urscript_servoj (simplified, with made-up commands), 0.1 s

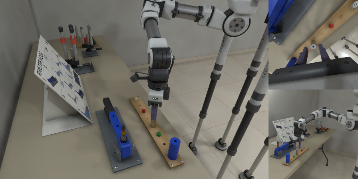R joints 26 100 -104 110 -86 73 -74, 656 214 842, 0 0 -100, -40 -92 0, 37. Torso joints 632. Base. Camera 856 709 1293, -20 -81 -55, -97 22 2
servoj([0.4539, 1.7396, -1.8149, 1.9238, -1.4941, 1.2807, -1.2949])
rq_move(169)
set_torso([0.632])
set_base([0.000, 0.000, 0.0000])

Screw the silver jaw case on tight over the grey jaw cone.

servoj([0.4468, 1.7195, -1.8407, 1.9176, -1.5203, 1.2636, -1.2898])
